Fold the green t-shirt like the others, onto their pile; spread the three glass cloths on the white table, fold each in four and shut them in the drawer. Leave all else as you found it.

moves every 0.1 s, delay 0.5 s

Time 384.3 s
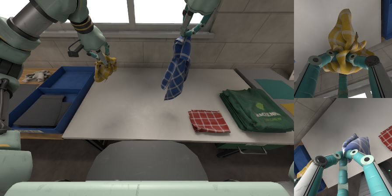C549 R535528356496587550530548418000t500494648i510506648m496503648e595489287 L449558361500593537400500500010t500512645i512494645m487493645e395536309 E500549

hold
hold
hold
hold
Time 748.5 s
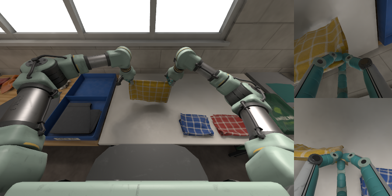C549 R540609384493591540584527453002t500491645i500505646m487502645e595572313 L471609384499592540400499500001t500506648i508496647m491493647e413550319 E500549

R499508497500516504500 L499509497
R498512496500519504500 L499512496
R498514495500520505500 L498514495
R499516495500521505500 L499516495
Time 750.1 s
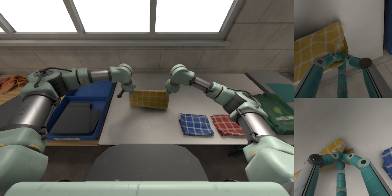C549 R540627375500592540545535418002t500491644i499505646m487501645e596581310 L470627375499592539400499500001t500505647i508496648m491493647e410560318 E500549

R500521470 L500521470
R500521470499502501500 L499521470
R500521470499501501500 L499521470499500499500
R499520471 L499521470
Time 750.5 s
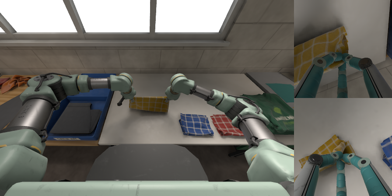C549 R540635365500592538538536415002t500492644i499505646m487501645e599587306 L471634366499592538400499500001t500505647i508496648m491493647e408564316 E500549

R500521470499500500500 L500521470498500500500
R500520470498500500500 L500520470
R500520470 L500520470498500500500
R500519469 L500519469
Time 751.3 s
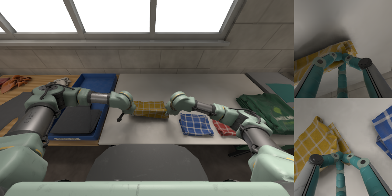C549 R540649347500593536534534412001t500493644i498504645m486500645e604595297 L471649347499593535400499500001t500505647i508496648m491493647e405573313 E500549

R500515467496500500500 L500515467497500500500
R500514467496500500500 L500514467497500500500
R500513467496500500500e502512487 L499513467496500500500
R500510471497500500500 L499510471
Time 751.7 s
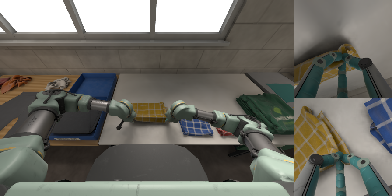C549 R540656337500594534534532412001t500493644i498504645m486500645e606599293 L471655337500594534400500500001t500505647i508495648m491493647e404578311 E500549

R499507477497500500500 L499508476497500500500
R500503485 L500504485
hold
hold
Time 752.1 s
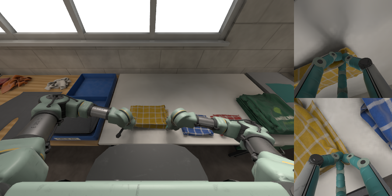C548 R540661327499595530534529411001t500493644i498504645m486500645e607603289 L471660327499595530400499500001t500505647i508495648m491493647e404583310 E500549

hold
hold
hold
hold
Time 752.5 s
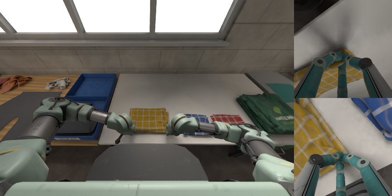C548 R540663320499596528534526410001t500493644i498504645m486500645e608605286 L470663320500596528400499500001t500505647i508495648m491493647e404586309 E500549

R500499500
hold
hold
R499499500
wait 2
R500499499
R500496501 L499496501
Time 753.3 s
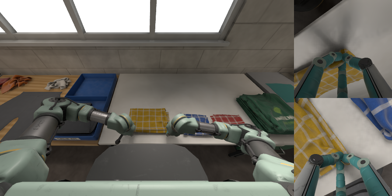C548 R540664320499596527534526410001t500493644i498504645m486500645e608605286 L471663320499596527400499500001t500505647i508495648m491493647e404586308 E500549

R500491505 L499491505
R500484511 L500484511499500500500
R500476517499500500500 L500476517
R500471521498500500500 L500471522498500500500
R500468524 L499468524
R500468525498500500500 L499468525
R500468526 L500468526499500500500
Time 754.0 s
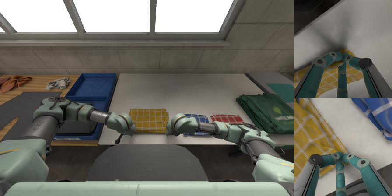C548 R540662321499596527534526410001t500493644i498504645m486500645e608604287 L470662321500596527400499500001t500505647i508495648m491493647e404585309 E500549

R500468527i478482477 L500468526498500500500
R500468526499500499500 L500467527
R500468526 L500467526
R499467526498500500500 L500467526499500500500
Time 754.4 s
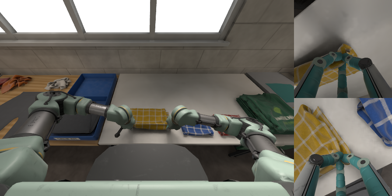C548 R540655327499597526534525409001t500493644i498504645m486500645e607599292 L471655327499597526400499500001t500505647i508495648m491493647e403578311 E500549

R499467526 L500468525
R500467526 L500467525499500500500
R500467525499500500500 L500467525
R500468525e490482514 L499467526499500500500
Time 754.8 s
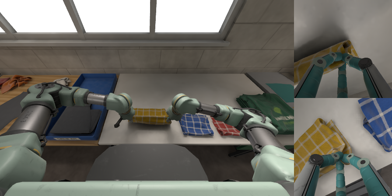C549 R540645335500597525534523409001t500493644i498504645m486500645e606592298 L470645335499597524400499500001t500505647i508495648m491493647e403570314 E500549

R499468526 L499469526
R500469528499500500500 L499469528499500500500
R500471529 L500471529
R500474531499500500500 L500474531499500500500
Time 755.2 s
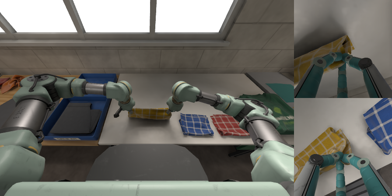C549 R540635344500597523534522409001t500493644i498504645m486500645e605584303 L471635344499597523400499500001t500505647i508495648m491493647e404562315 E500549

R500477533 L500478533
R500481536 L500481535
R500485537 L500485537
R500488538 L499487538
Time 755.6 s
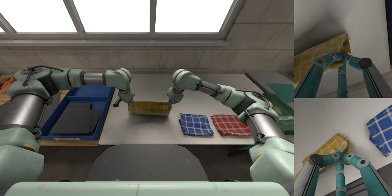C549 R540626353500598522534521408001t500493644i498504645m486500645e602578308 L470625353499598522400499500001t500505647i508495648m491493647e406555316 E500549

R500489538 L499489538
R500490538 L499490538
R500496533500500500500 L500497533499500500500
R500508523498500500500 L500508523498500500500
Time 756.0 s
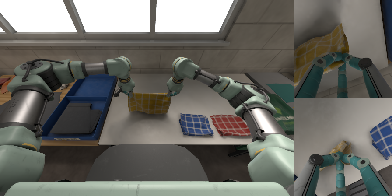C549 R540618364499598521534520408001t500493644i498504645m486500645e597573312 L471618364499598520400499500001t500505647i508495648m491493647e409551318 E500549

R500518513 L499518513497500500500
R500522505498500499500 L499522505
R500517501499500499500 L499517501
L500510499
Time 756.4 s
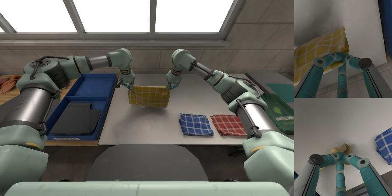C549 R540615376499598520534519408001t500493644i498504645m486500645e590571316 L470614376499598520400499500001t500505647i508495648m491493647e415551320 E500549

hold
R500500498
hold
hold
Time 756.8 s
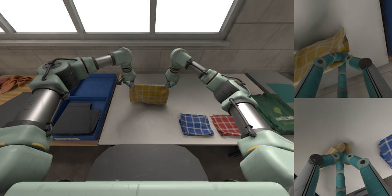C549 R540619383500598518534517408001t500493644i498504645m486500645e584572318 L470619383499599517400499500001t500505647i508495648m491493647e421555322 E500549

hold
hold
hold
hold
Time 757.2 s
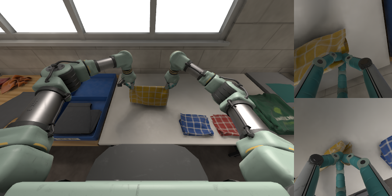C549 R540622383500598517535516408001t500493644i498504645m486500645e584574318 L470621383499599517400499500001t500505647i508495648m491493647e421557322 E500549

hold
hold
hold
hold
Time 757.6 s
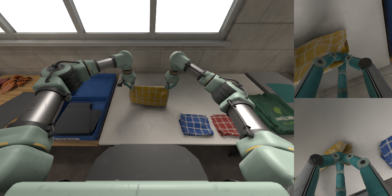C549 R540622383500598517535516408001t500493644i498504645m486500645e584574318 L470622383499598517400499500001t500505647i508495648m491493647e421557322 E500549

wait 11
R500498493 L500498493
R500498487 L500498487
R500499478 L499498478
R500499472 L499499472
R500499467 L499499467
R500499466 L500499466
R500499465e516506491 L500499465
R501500466 L500500466
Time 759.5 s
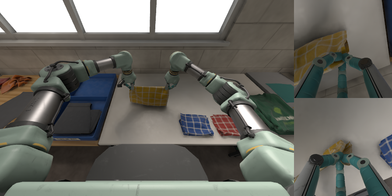C549 R540622381500598517535516408001t500493644i498504645m486500645e585574317 L471621381499598517400499500001t500505647i508495648m491493647e420556321 E500549

R500502466 L500503466
R500505467500500500500 L499505467500500500500
R500509468501500500500 L499509468
R500513469 L499513469501500499500
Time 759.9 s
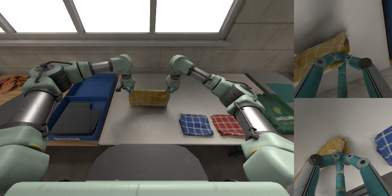C549 R540622370500598518535517408001t500493644i498504645m486500645e593575314 L470621370499598518400499500001t500505647i508495648m491493647e413555319 E500549

R500516471501500500500 L500516470
R500518472501500500500 L500518472502500500500
R500519473 L500519473
R500519473502500500500 L500519473
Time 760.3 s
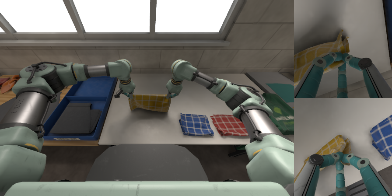C549 R540623361500598518534517408001t500493644i498504645m486500645e597576311 L471623361499598518400499500001t500505647i508495648m491493647e409554318 E500549

R500519473 L500520472501500500500
R500519473502500500500 L500519473
R500520473 L500520473502500500500
R500521474502500500500 L499521474
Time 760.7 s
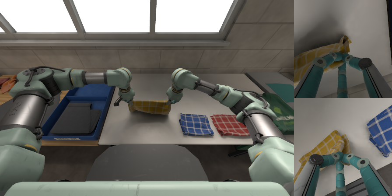C549 R540629352500598520534518408001t500493644i498504645m486500645e601579308 L470628352500598520400500500001t500505647i508495648m491493647e406557316 E500549

R500522474 L499521475502500500500
R500522475 L499522475
R500522476501500501500 L500523475502500500500
R499523476502500500500e503522484 L500523476
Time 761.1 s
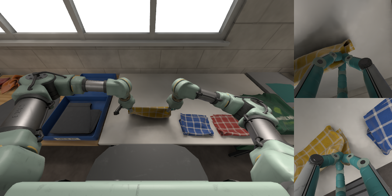C549 R540635344500598522534520408001t500493644i498504645m486500645e604584304 L471635344499598521400499500001t500505647i508495648m491493647e404561315 E500549

R500523476e502522483 L500523476
R499523476502500500500 L500523477502500499500
R500523477 L500524477
R500524478502500500500 L499524478502500500500
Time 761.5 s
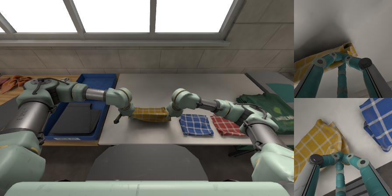C549 R540643336500597523534522409001t500493644i498504645m486500645e606589300 L470642336499597523400499500001t500505647i508496648m492492647e403566314 E500549

R500525479 L499525478
R500524479502500500500 L500524479502501500500
R500521482 L500521481i470514476
R500516485 L500516486t500477484
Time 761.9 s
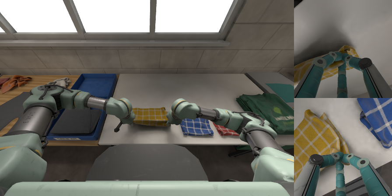C549 R540651329500597525534523409001t500493644i498504645m486500645e607596295 L471650329500597525400500500001t500505647i508496648m492492647e403573313 E500549

R499510491 L500510491
hold
Li469514475
hold
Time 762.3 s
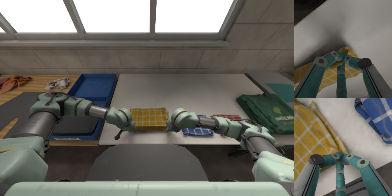C548 R540659322500596527534525409001t500493644i498504645m486500645e608602289 L470659322499596526400499500000t500503647i507500646m493491647e404581311 E500549

hold
R500493503502500500500 L500493502502500500500
R500487507503500500500 L500487507503501500500
R500479515505500501500 L500479514505501500500
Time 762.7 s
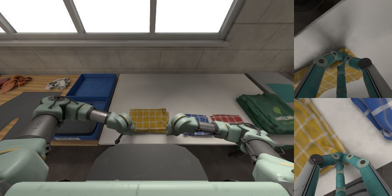C548 R540663320500596527534525410001t500493644i498504645m486500645e608605286 L470662320500596527400500501000t500504647i508499647m493491647e404585309 E500549

R500473520507500501500 L499473520506502501500
R500469524508500501500 L499470524507503501500
R500468526508500500500 L500468527508503501500
R500468527507500500500 L500468527508503500500
R500469528507500501500 L500469528508503500500
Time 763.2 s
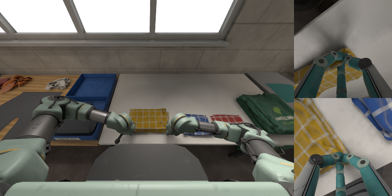C548 R540662321500596528534527410001t500493644i498504645m486500645e608605287 L471661321500596528400500501000t500504647i508499647m493491647e404584309 E500549

R500469528508500501500 L499469528508503500500
R500470528508500501500e499490509 L500470528508503500500
R500470528509500501500 L500469528509503500500
R500469528510500502500 L500469528511503500500
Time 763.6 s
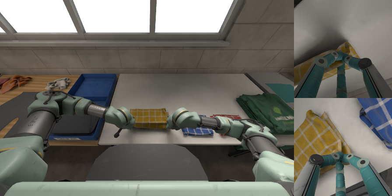C548 R540653328499593536534534412001t500493644i498504645m486500645e608600290 L470652328500594535400499504000t500504647i508499647m493491647e403578311 E500549

R500469528511500502500 L499469528511503500500
R500469528511499502500 L499469528511502500500
R500469528511499502500 L499470528511502500500
R500470528511499502500 L499471528511503500500
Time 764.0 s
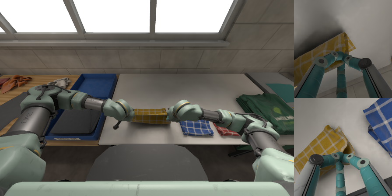C549 R540643338498590543534541415001t500493644i498504645m486500645e608596294 L470643338501590543400498507000t500504647i508499647m493491647e402572312 E500549

R500471529511500502500 L500472529511503500500
R500473530511500502500 L500473530511503500500
R500476532511500502500 L500475532511503500500
R500479534512500502500 L499478534511503499500
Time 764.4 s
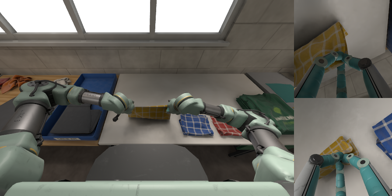C549 R540634347496585553533551421001t500493644i498504645m486499645e608593296 L470633347503585553401497510000t500504647i508499647m493491647e401567313 E500549

R500483536511499502500 L499483536511503499500
R500487538510499502500 L499487538511503499500
R500490539509499502500 L499491539509503500500e504502502
R500492540508499503500 L499492540508503500500e505500503
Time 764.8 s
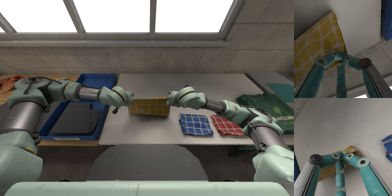C549 R540624359494577564532562428001t500493644i498504645m485499645e608590298 L470623359505577564401495513000t500504647i508499647m493491647e399563313 E500549

R500493540507499503500 L499493540507502499500e507500504
R501493540507499503500 L500494539507502499500
R501494539507499502500 L500494539507502499500
R501494539507499502500 L500495539507502499500
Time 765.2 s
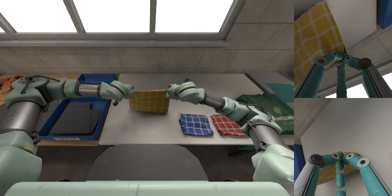C549 R540618371492569572531570436001t500493644i498504645m485499645e607589299 L470618371507569572401495515000t500504647i508499647m493491647e399563312 E500549

R500495540507499502500 L499495540508503499500
R500496539508500503500 L499496539508503499500
R500500534509499504500 L499500534509503500500
R500506527509499504500 L499506527509503500500
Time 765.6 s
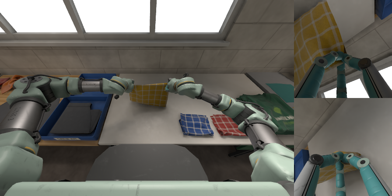C549 R540617383489564576529575441001t500493644i498504645m485499645e605589301 L470616383509564576402494517000t500504647i508499647m493491647e401563313 E500549

R501518516507499502500e489518497 L499517516507502500500
R500526505 L500525505
R500525488 L500524488502501499500
R500517473 L500517473
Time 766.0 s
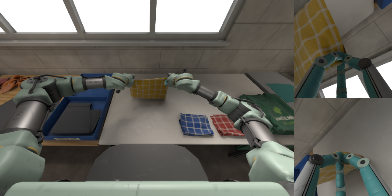C549 R540615397487558581528580447001t500493644i498504645m485499645e601589304 L470615397512558581402493519000t500504647i508499647m493491647e404565314 E500549

R500509462 L499509463e486511490
R500504458 L499506458
R500505458 L499506458
R500509459 L500510458
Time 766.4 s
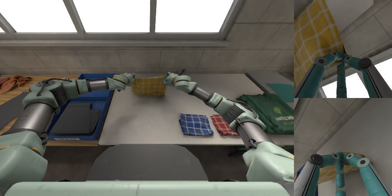C549 R540620404485551585526585454001t500493644i498504645m485499645e598593303 L470619404514551585403492521000t500504647i508499647m493491647e406570314 E500549

R500515461 L500514461
R500519463 L500519463
R500522465 L500522465
R500524466 L500525466e497520489
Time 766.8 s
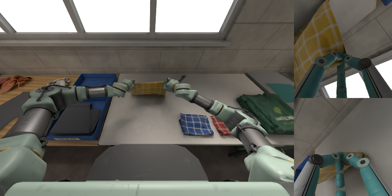C549 R540625394485550585526585455001t500493644i498504645m485499645e602598297 L470624395515550585403492522000t500504647i508499647m494491647e402575311 E500549

R500525466 L500526466
R500526467 L500526467
R500527467 L500526467
R500527468 L500526468
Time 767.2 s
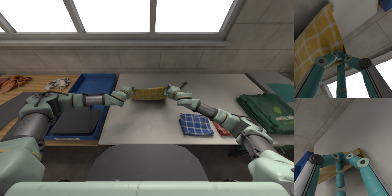C549 R540630381485550585526585455001t500493644i498504645m485499645e607604288 L470629381515550585403492522000t500504647i508499647m494491647e397582306 E500549

R500527468 L499527468
R500527468 L500527468
R499527468 L500527468e501521486
R499526468 L500526468e501520486
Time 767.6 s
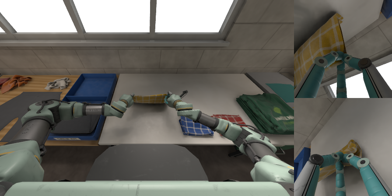C549 R540637372485550585526585454001t500493644i498504645m485499645e608608283 L470637372515550585403492522000t500504647i508499647m494491647e397587303 E500549

R499522472 L500522472e501517488
R500517478 L500517477e501514490
R500510486 L500510486e501508494
hold
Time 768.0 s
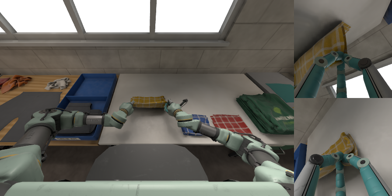C548 R540647362485550585526585454001t500493644i498504645m485499645e609613275 L470646362515550585403492522000t500504647i508499647m494491647e396595298 E500549

L500501497
hold
hold
hold
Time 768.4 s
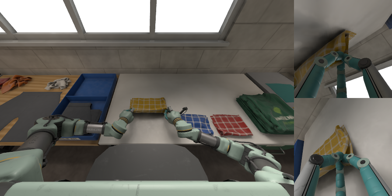C548 R540655353485550585526585454001t500493644i498504645m485499645e610617268 L470654353515550585403492522000t500504647i508499647m494491647e396601294 E500549

hold
hold
hold
R500499497497500500500 L500499497497499500500
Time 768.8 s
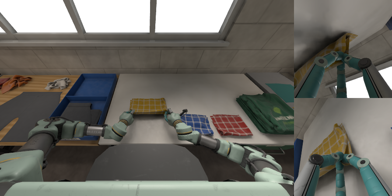C548 R540656351485550585526585454001t500493644i498504645m485499645e610617267 L470656351515550585403492522000t500504647i508499647m494491647e396602293 E500549

R500500495494501499500 L500500495494498501500
R500501493489501497500 L500501493489497501500
R499501491486501495500 L500502490485496501500
R499501489483501494500 L501502489482495501500
R499502488482501494500 L501502488481494501500
R499502488481502494500 L501502488481494501500
R499503488481502494500 L501502488481495501500e508490514
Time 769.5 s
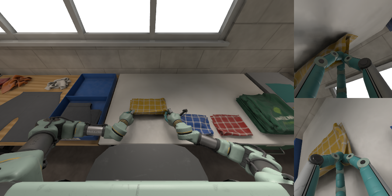C548 R540656350485552584526584452001t500493644i498504645m485499645e610617267 L470656351514553584403492521000t500504647i508499647m494491647e396602293 E500549

R499503487481501495500 L501503487481494501500e508489514
R499504487482500496500 L501503487481494500500
R499504487482500496500 L501504487481493500500
R499505487482501496500e489498516 L501504487482493500500
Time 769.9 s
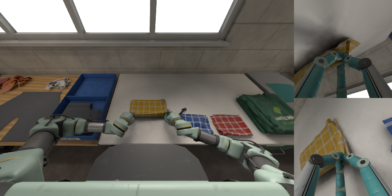C548 R540658347489566574530573439001t500494644i498504645m485499645e609616271 L470657347509567574402495517000t500504647i508499647m494490647e397601295 E500549

R499504487482501496500e489498516 L501504487482492499500
R499504485482501497500 L500504485482492499500
R499503481485500498500 L499504481485494499500
R500503476488500498500 L500503476488496500500
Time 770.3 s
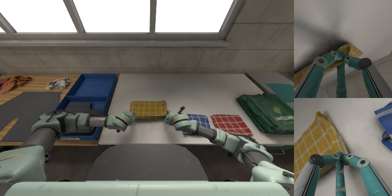C548 R540660342495582557533555423001t500494644i498504645m485499645e605614278 L470659342504583556401497511000t500504647i508500647m494490647e400597300 E500549

R500503472491500499500 L500503472491498500500
R500502470493500499500 L500502470493499500500
R500501473495500500500 L500501473495500500500
R500500479496500500500 L500500478
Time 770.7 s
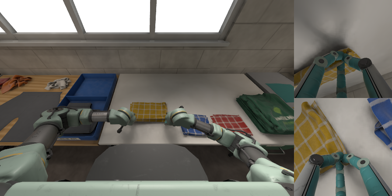C548 R540662338498591542534540415001t500494643i498504645m485499645e603614281 L471661338501591541400499503000t500504647i508500647m494490647e402596302 E500549

R500499487 L499500486498500500500
hold
hold
R500499498
